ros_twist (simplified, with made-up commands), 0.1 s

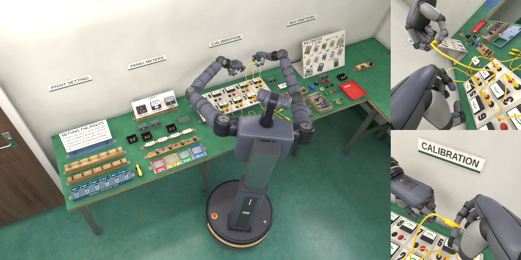R 689 36 347, -9 44 -89, 82 54 18, 0, tips 18 36 106, 19 55 107, 6 45 63, -10 43 56, -22 41 51. L 667 134 270, 22 -19 -96, -45 85 -27, 12, tips 17 -28 107, 17 -66 108, 6 -44 74, -9 -41 66, -21 -39 59. Base. Camera -1039 290 1851, 59 5 -80, 11 -99 2

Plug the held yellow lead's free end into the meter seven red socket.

right_twist: {linear: {x: -0.066, y: 0.064, z: -0.056}, angular: {x: 0.02, y: 0.22, z: 0.19}}
right_gripper: {position: 0.000}
right_thumb: {thumb_x: 0.000, thumb_y: 0.000, thumb_z: 0.000}
right_index: {index_x: 0.000, index_y: 0.000, index_z: 0.000}
right_middle: {middle_x: 0.000, middle_y: 0.000, middle_z: 0.000}
right_ring: {ring_x: 0.000, ring_y: 0.000, ring_z: 0.000}
right_little: {little_x: 0.000, little_y: 0.000, little_z: 0.000}
left_twist: {linear: {x: -0.077, y: 0.039, z: 0.101}, angular: {x: 0.07, y: -0.35, z: -0.62}}
left_gripper: {position: 0.012}
left_thumb: {thumb_x: 0.000, thumb_y: 0.000, thumb_z: 0.000}
left_index: {index_x: 0.000, index_y: 0.000, index_z: 0.000}
left_middle: {middle_x: 0.000, middle_y: 0.000, middle_z: 0.000}
left_ring: {ring_x: 0.000, ring_y: 0.000, ring_z: 0.000}
left_little: {little_x: 0.000, little_y: 0.000, little_z: 0.000}
cmd_vel: {linear: {x: 0.000, y: 0.000}, angular: {z: 0.00}}
